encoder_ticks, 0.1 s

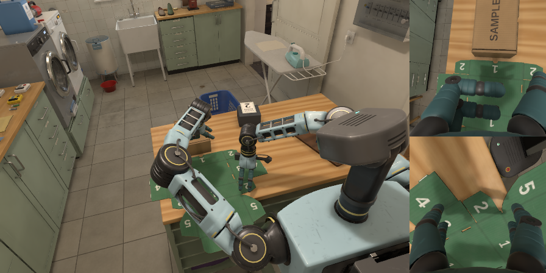R joints 113 -9 -123 67 -53 69 92, 480 76 943, -1 0 -100, -86 50 0, 112, tips 19 -66 131, 19 66 131, -19 66 131, -19 -66 131. L joints 122 35 -123 76 -86 68 -50, 652 273 1074, 44 17 -88, 8 -99 -15, 54, tips 19 92 115, 19 21 85, -19 21 85, -19 93 115. Torso joints 684. Base. Camera -218 365 1756, 78 -14 -62, -23 -97 -8
3330,1945,646,2815,1450,2828,3100,112,19,-66,131,19,66,131,-19,66,131,-19,-66,131,3440,2448,646,2917,1070,2824,1484,54,19,92,115,19,21,85,-19,21,85,-19,93,115,684,0,0,2048

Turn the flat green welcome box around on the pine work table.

3323,1944,640,2818,1444,2815,3104,112,19,-66,131,19,66,131,-19,66,131,-19,-66,131,3435,2442,644,2915,1059,2813,1493,54,19,92,115,19,22,85,-19,22,85,-19,93,114,684,0,0,2048
